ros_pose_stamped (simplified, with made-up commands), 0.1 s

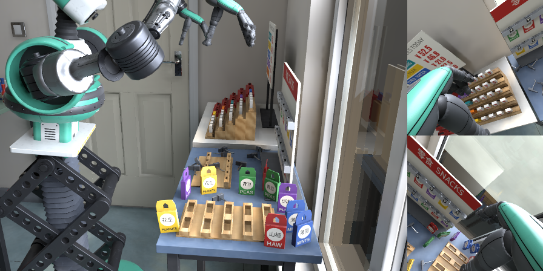R 512 -112 482, 0 0 -100, 100 0 0, 96, tips 15 -12 123, 21 106 124, 4 106 125, -13 107 122, -28 104 102. L 443 396 432, 0 0 -100, -100 0 0, 91, tips 15 12 123, 19 -106 124, 4 -83 122, -13 -89 122, -28 -97 106. Base. Camera 374 -1174 583, 6 94 -33, 100 -6 0
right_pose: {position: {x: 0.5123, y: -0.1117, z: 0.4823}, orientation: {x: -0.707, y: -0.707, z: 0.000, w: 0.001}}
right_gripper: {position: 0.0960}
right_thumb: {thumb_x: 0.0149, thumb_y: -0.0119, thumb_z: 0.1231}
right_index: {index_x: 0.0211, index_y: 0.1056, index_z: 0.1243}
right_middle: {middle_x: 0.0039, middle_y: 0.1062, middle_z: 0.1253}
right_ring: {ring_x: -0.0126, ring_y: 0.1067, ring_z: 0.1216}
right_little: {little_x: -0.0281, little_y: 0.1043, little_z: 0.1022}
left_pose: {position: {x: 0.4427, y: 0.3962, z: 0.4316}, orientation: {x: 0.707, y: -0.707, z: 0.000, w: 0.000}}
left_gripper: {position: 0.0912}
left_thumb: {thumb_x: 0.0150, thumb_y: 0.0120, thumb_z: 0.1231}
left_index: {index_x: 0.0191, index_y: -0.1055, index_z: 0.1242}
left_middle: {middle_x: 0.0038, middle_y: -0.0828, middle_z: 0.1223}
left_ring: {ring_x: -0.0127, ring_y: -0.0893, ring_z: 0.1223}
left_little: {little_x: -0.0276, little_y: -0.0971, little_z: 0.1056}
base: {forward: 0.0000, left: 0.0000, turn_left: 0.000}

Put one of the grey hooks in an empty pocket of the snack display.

right_pose: {position: {x: 0.5127, y: -0.1116, z: 0.4819}, orientation: {x: -0.707, y: -0.707, z: 0.000, w: 0.001}}
left_pose: {position: {x: 0.4429, y: 0.3964, z: 0.4311}, orientation: {x: 0.707, y: -0.707, z: 0.000, w: 0.000}}
left_gripper: {position: 0.0708}
left_index: {index_x: 0.0156, index_y: -0.1057, index_z: 0.1242}
left_middle: {middle_x: 0.0058, middle_y: -0.0428, middle_z: 0.0793}
left_ring: {ring_x: -0.0097, ring_y: -0.0393, ring_z: 0.0702}
left_little: {little_x: -0.0206, little_y: -0.0371, little_z: 0.0737}
